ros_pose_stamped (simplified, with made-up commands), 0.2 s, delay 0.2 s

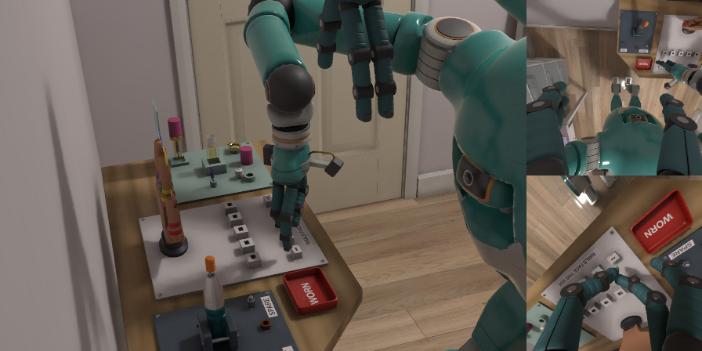R 406 -133 858, 0 -1 -100, 61 79 -1, 19, tips 0 -3 143, 12 58 147, -12 8 145. L 417 139 1208, 0 0 -100, 0 -100 0, 126, tips 0 75 145, 12 -74 147, -12 -74 147. Base. Camera 668 794 1484, -20 -85 -49, -97 25 -5
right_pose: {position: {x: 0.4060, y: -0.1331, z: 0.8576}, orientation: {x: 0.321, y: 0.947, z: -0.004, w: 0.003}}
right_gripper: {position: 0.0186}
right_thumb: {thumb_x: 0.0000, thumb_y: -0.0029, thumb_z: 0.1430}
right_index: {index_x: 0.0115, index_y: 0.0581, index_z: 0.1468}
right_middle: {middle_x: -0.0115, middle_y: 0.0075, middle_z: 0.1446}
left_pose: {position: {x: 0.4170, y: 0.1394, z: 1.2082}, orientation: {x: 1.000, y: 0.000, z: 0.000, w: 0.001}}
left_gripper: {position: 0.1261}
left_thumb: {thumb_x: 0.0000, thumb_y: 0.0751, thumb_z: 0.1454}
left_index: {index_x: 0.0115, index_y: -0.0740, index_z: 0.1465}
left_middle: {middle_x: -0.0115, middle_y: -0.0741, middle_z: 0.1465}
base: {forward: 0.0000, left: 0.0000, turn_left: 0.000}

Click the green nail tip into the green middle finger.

right_pose: {position: {x: 0.4618, y: -0.1602, z: 0.9257}, orientation: {x: 0.314, y: 0.949, z: 0.003, w: 0.019}}
right_gripper: {position: 0.0036}
right_thumb: {thumb_x: 0.0000, thumb_y: 0.0006, thumb_z: 0.1414}
right_index: {index_x: 0.0115, index_y: 0.0586, index_z: 0.1466}
right_middle: {middle_x: -0.0115, middle_y: 0.0033, middle_z: 0.1427}
left_pose: {position: {x: 0.4170, y: 0.1393, z: 1.2080}, orientation: {x: 1.000, y: 0.000, z: 0.000, w: 0.001}}
base: {forward: 0.0000, left: -0.0001, turn_left: 0.000}
